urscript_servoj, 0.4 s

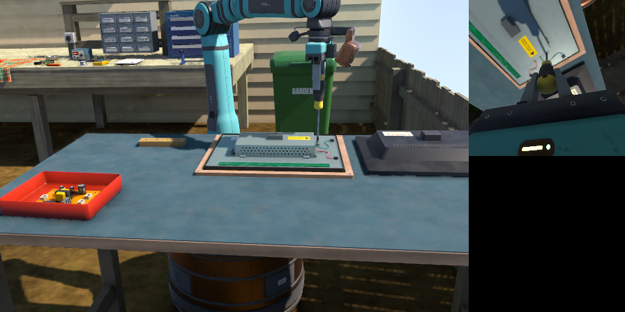R joints -42 -12 102 0 90 -28, 409 319 1053, -1 0 -100, -94 34 1, 31. Base. Camera 1706 240 1296, -93 -12 -33, -12 99 -4
servoj([-0.7379, -0.2047, 1.7727, 0.0071, 1.5752, -0.4813])
rq_move(184)
set_base([0.000, 0.000, 0.0000])

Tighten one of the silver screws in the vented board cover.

servoj([-0.7454, -0.2067, 1.7801, -0.0025, 1.5630, 0.6077])
rq_move(255)
